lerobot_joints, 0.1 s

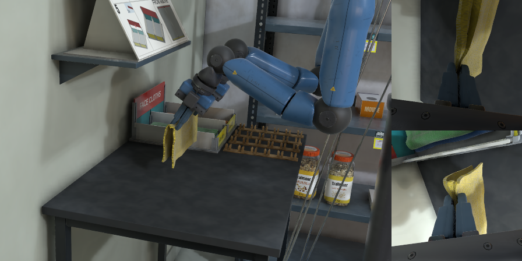R joints -36 5 109 -17 -88 -58, 498 4 973, 51 1 -86, -86 -1 -51, 7. L joints -8 -6 120 -4 -85 97, 496 177 974, 51 1 -86, -86 -1 -51, 7. Torso joints 767. Base. Camera 45 1524 1395, 27 -92 -30, -95 -30 6
{"right_j1.pos": -35.5, "right_j2.pos": 5.1, "right_j3.pos": 108.5, "right_j4.pos": -16.7, "right_j5.pos": -87.9, "right_j6.pos": -58.4, "right_grip.pos": 7, "left_j1.pos": -7.6, "left_j2.pos": -5.5, "left_j3.pos": 120.4, "left_j4.pos": -4.5, "left_j5.pos": -84.7, "left_j6.pos": 97.3, "left_grip.pos": 7, "t1.pos": 766.8, "forward.pos": 0.0, "left.pos": 0.0, "turn_left.pos": 0.0}

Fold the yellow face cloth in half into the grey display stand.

{"right_j1.pos": -37.6, "right_j2.pos": 3.0, "right_j3.pos": 114.2, "right_j4.pos": -16.0, "right_j5.pos": -94.5, "right_j6.pos": -57.6, "right_grip.pos": 6, "left_j1.pos": -8.3, "left_j2.pos": -8.2, "left_j3.pos": 126.3, "left_j4.pos": -4.3, "left_j5.pos": -90.9, "left_j6.pos": 97.7, "left_grip.pos": 5, "t1.pos": 766.8, "forward.pos": 0.0, "left.pos": 0.1, "turn_left.pos": 0.0}
